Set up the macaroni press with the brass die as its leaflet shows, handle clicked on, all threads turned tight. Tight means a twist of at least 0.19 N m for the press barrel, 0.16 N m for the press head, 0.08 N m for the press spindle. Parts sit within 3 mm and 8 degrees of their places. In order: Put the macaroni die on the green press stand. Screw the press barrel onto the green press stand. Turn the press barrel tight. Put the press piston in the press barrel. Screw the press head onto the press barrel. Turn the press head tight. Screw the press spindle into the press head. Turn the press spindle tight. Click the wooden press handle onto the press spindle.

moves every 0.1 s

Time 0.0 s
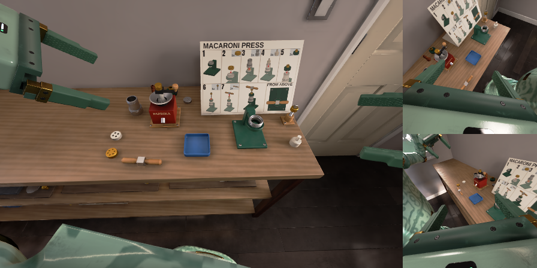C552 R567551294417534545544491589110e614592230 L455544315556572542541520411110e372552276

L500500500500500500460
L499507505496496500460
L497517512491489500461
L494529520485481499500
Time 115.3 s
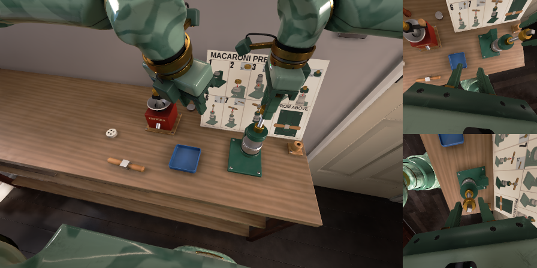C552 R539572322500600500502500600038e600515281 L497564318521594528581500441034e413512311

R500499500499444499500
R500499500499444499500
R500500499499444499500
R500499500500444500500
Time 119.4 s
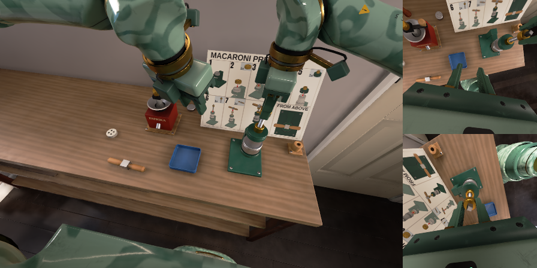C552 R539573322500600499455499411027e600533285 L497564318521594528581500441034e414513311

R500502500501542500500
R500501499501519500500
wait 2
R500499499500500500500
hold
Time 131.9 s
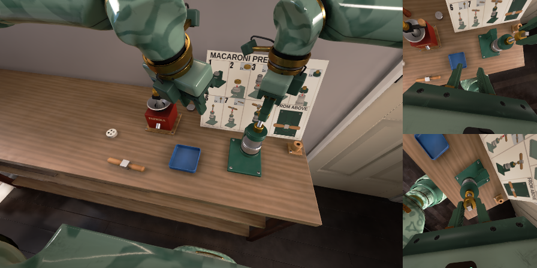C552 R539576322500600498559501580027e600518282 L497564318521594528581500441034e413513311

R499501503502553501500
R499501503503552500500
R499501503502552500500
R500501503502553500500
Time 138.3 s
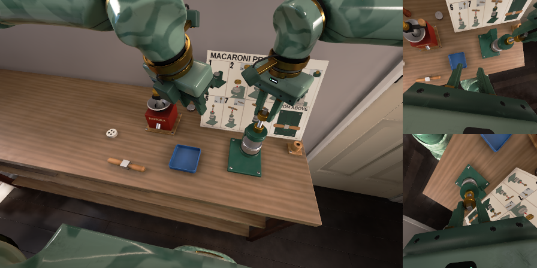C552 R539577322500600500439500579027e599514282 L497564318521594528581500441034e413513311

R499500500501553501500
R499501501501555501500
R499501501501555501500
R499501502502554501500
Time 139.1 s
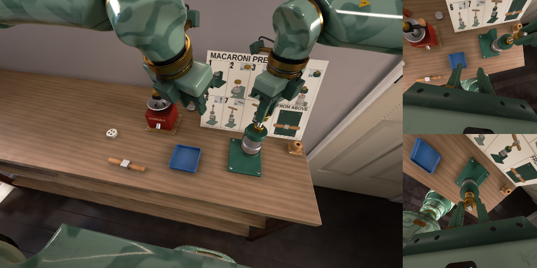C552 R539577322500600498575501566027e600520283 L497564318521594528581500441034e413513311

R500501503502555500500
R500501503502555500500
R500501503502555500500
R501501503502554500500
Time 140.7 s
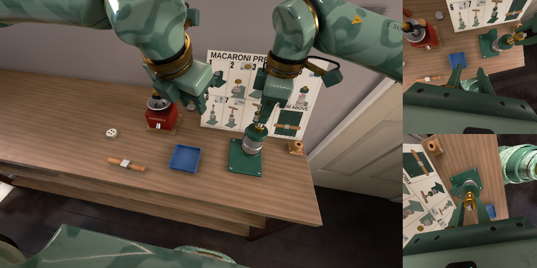C552 R539577322500600499467499406027e600534285 L497564318521594528581500441034e414512311

R502501501501510500500
R502501501501507500500
R502501501501504500500
hold
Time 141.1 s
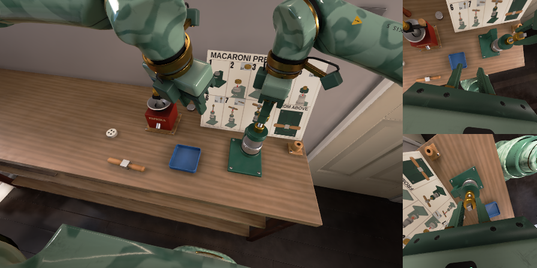C552 R539577322500600499459499409027e600534285 L497564318521594528581500441034e414513311

hold
R500500500500500500500
hold
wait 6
R500500500500500500511
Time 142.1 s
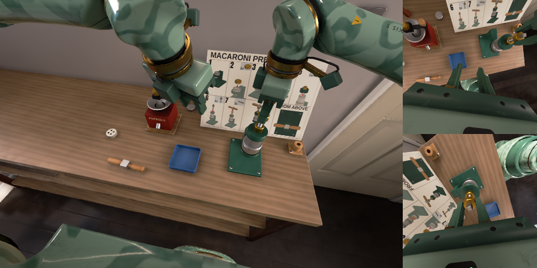C552 R539577322500600499459499409027e600534285 L497564318521594528581500441034e413512311

hold
hold
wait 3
R500499499
hold
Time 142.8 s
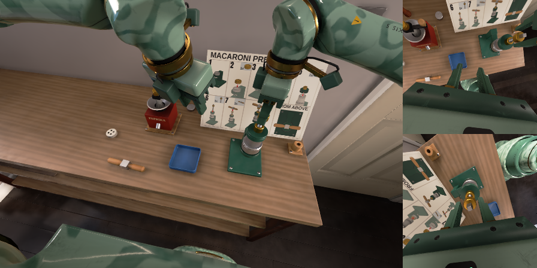C552 R539577322500600499459499409038e600534285 L497564318521594528581500441034e413512311

R500499499501501500500
R500499499501502500500
hold
hold
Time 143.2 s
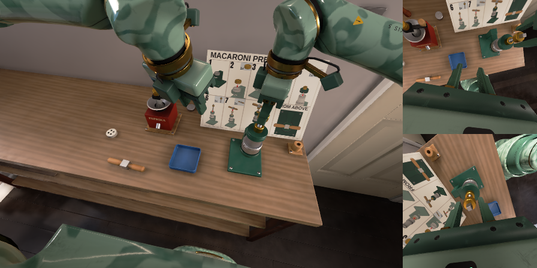C552 R539577322500600500457500410038e600534285 L497564318521594528581500441034e413512311

R501487499 L490511500497490499511
R503474500500499500500 L478524500493478498500
R507473500501495499500 L466534501491468498500
R514481500502489498500 L458541501489461498500
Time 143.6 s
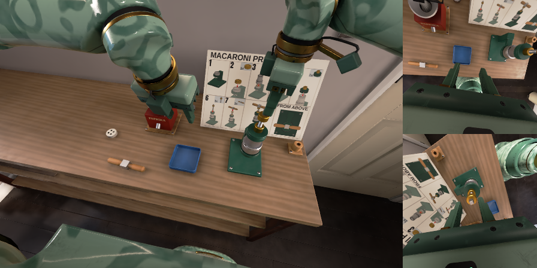C552 R541568322501600501462501407038e601529284 L486575319514596524596493474045e408519310

R529496501503478497500 L454544500490457498500
R542511502505467496500 L451543500491455500500
R552522502506459494500 L450541500492455501500
R555527502506456492500 L449539500494456501500
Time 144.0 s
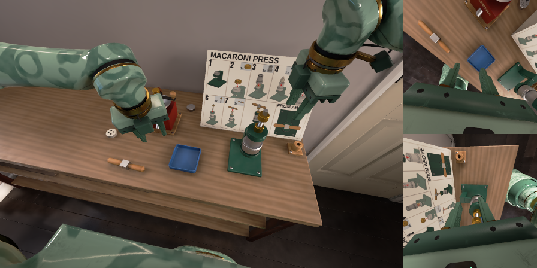C552 R560574324504599511514510401038e613528275 L465594319501599515591493541045e394531304

R555531502506455490500 L448539499496458502500
R553533502506454489500 L449540499497460503500
R552533501505455487500 L452541499498464504500
R550531500504459486500 L456539500499468504500e484512481
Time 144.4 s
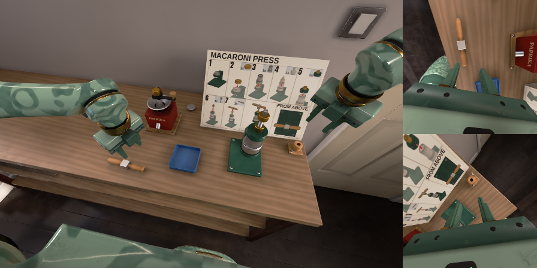C552 R583589325508597524574510433038e626533259 L443612318489599508554499584045e382541294

R542525499503465487500 L464534500500473504500
R533519498503472490500 L472528499501480503500
R523512498502482493500 L481519499501487502500
R514507498501489495500 L489511500501492501500
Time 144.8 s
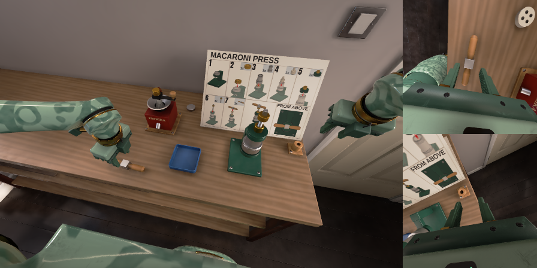C552 R596596324511594532594501465038e632536248 L433622318484599505529500596045e378544288

R507503500 L495505501
hold
hold
R499499499500500500500
hold
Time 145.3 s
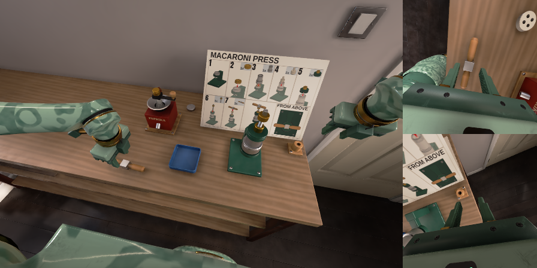C552 R597597324511594532594500467038e632536247 L432623318484598505528500596045e378545288

hold
hold
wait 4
L501509499
L502517498
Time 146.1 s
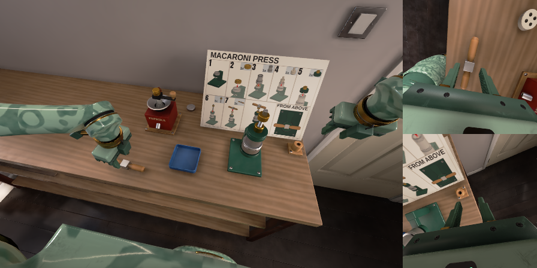C552 R597596324511594532594500467038e632536247 L432625318483598505528500596045e378546288

L502519498500501500500
L501517499
L500515500500500500500
L500511500
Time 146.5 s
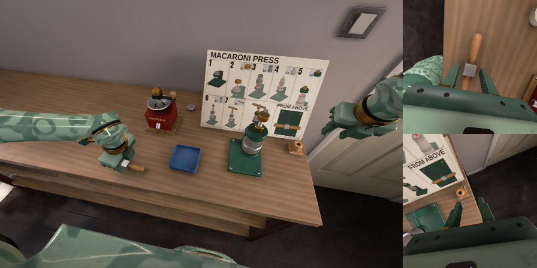C552 R597596324511594532594500467038e632536247 L433633318483598505529500596045e380549290

L500508500
L500504499
L500502499
hold
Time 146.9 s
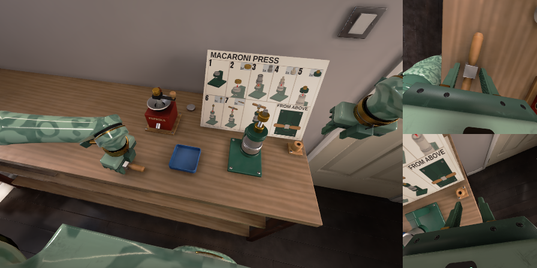C552 R597596324511594532594500467038e632536247 L433635318483598505529500596045e381550290

hold
hold
L500499500500500500466
hold
hold
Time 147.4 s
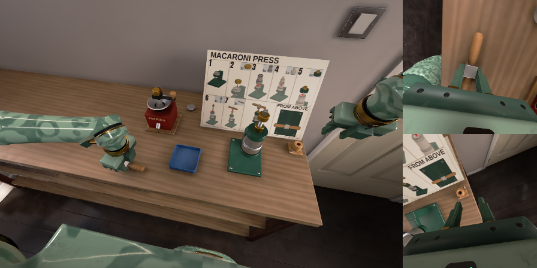C552 R597596324511594532594500467038e632536247 L433635318483598505529500596025e381550290

hold
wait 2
L501487499500501500500
L505473499499504500500
L518464498497515499500
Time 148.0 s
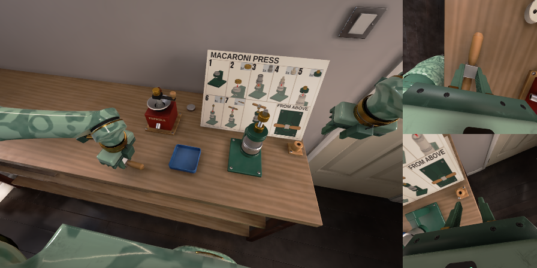C552 R597596324511594532594500467038e632536247 L434628318484599505534501594025e380548290

L532462497495526499500e511483517
R501500500 L541461497494533498500
L545461497494537498500
L547461496495540497500
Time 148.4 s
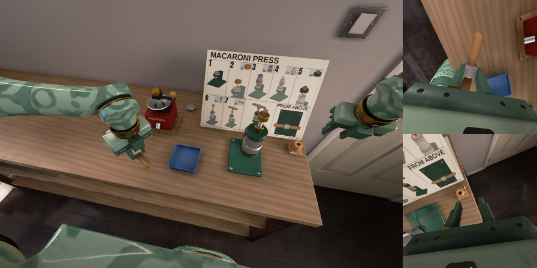C552 R597596324511594532594500467038e632536247 L452611316489599504576506565025e387541298

L547461495495541497500
L547461494496541497500
L547461494496542496500
L548461494497543496500
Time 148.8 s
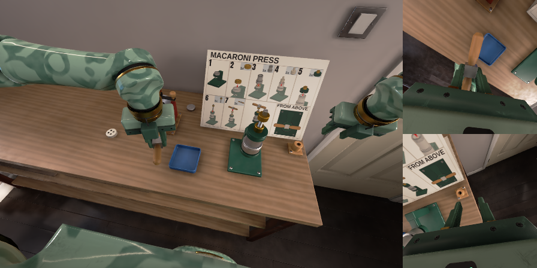C552 R597596324511594532594500467038e632536247 L472594314496600502600504507025e401532308

L547461494498544496500e535473515
L547462493498544495500e536474512
L547463492499545495500e535476509
L548465493500545495500
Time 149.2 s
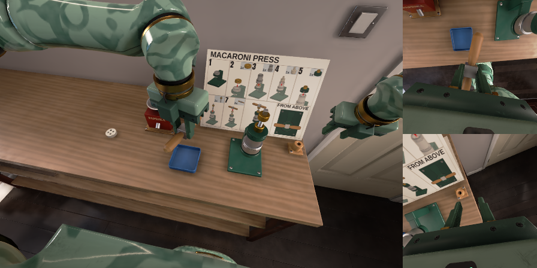C552 R597596324511594532594500467038e632537247 L493578311503600500582497443025e416521314

L550467496501545494500
L552473499502545494500
L554477503503545494500
L554482507504542494500
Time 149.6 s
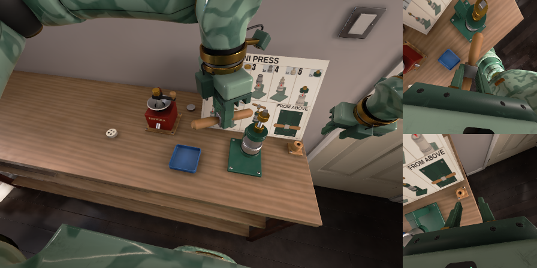C552 R597597324511594532594500467038e632536247 L515567311510599498528495404025e435513316

L552487509504538494500
L544493509504531494500
L535497509503523495500
L523499508502515497500
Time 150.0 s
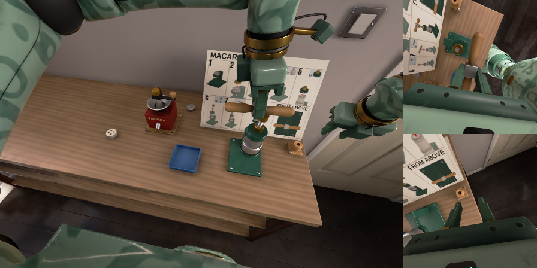C552 R597597324511594532594500467038e632536247 L533564315516599496485498401025e450512315

L514500505502509498500
hold
L501500501
hold
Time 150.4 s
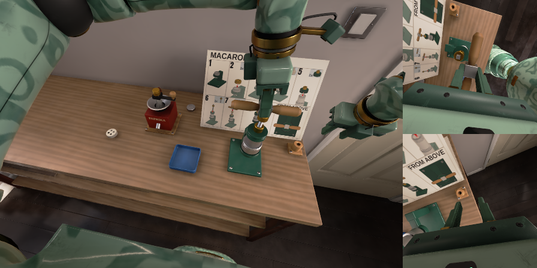C552 R597597324511594532594500467038e632536247 L536564316517598497480500402025e454512315

L500500500500500500500
hold
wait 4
L499499500
hold
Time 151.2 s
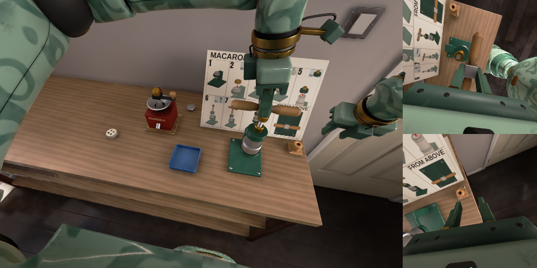C552 R597597324511594532594500467038e632536247 L536565316517599497480500402025e454512315

hold
hold
L505502507500501500500
L511504515500502500500
L512506517
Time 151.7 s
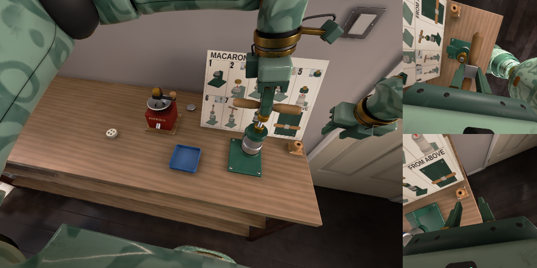C552 R597597324511594532594500467038e632536247 L538566319517599496479500402025e456513315

L510506514500501499500
L505508507501501499500
L501509502
L500509500
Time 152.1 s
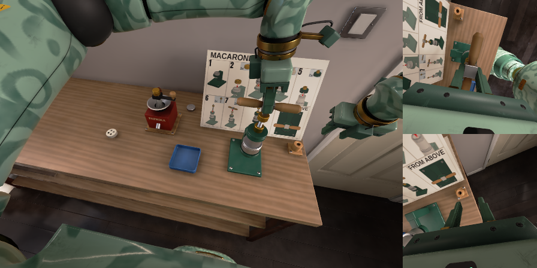C552 R597597324511594532594500467038e632536247 L541569323517598496477500403025e459516315

L500509500
L500508500
L499507500
hold
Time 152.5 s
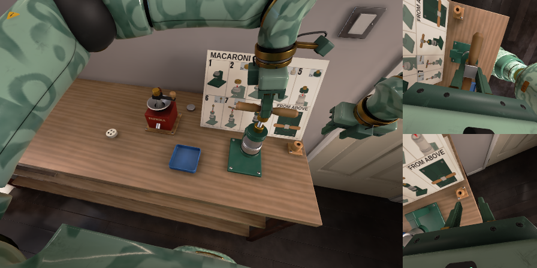C552 R597597324511594532594500467038e632536247 L541573323517598496477500403025e459518315

hold
hold
L499502500
L500505500
L500507500
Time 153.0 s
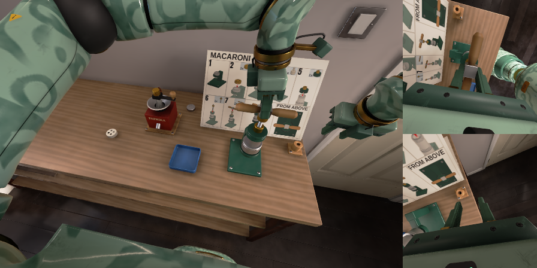C552 R597597324511594532594500467038e632536247 L541574323517598496477500403025e459518316

L499508500
L499509500
L499510500500500501500
hold
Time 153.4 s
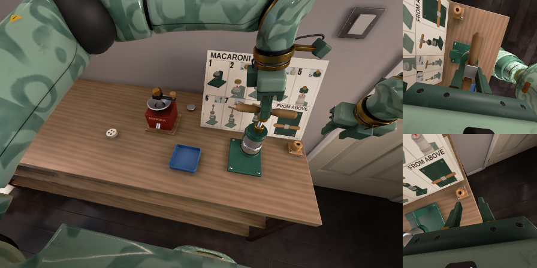C552 R597597324511594532594500467038e632536248 L541574323518598496477501403025e459519316

hold
L499506500
L499503500
L499500500
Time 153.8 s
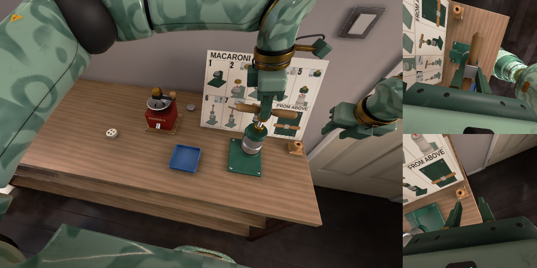C552 R597597324511594532594500467038e632536247 L541574323517598496477500403025e459518316

L499498500
L499497500
L499496500
hold
hold
L499499499500500500500
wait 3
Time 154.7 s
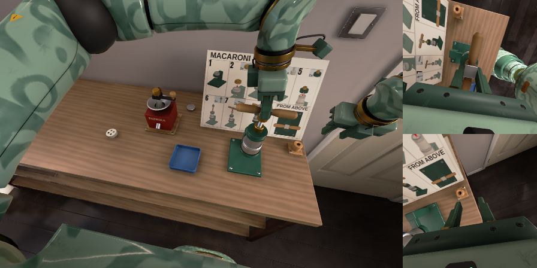C552 R597597324511594532594500467038e632536247 L541574323517598496477500403025e459518315

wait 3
L500499499500500500500
L500499499500500500511
hold
hold
L499500500
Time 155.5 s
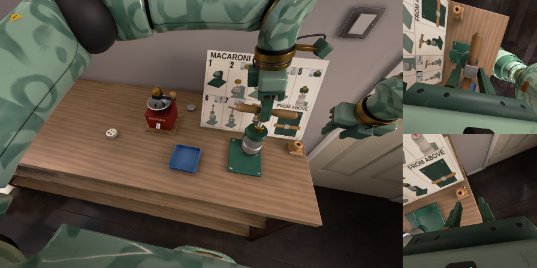C552 R597597324511594532594500467038e632536247 L541574323517598496477500403036e459518315

hold
hold
L500497499
L499483499
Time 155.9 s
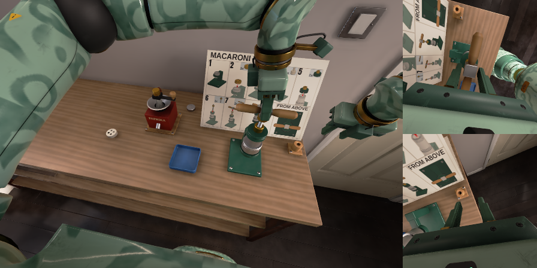C552 R597597324511594532594500467038e632536247 L541573323517598496477500403036e459518315

L496467499500497500500
L485459497502486500500
L471459495503474499500
L456467493503464497500
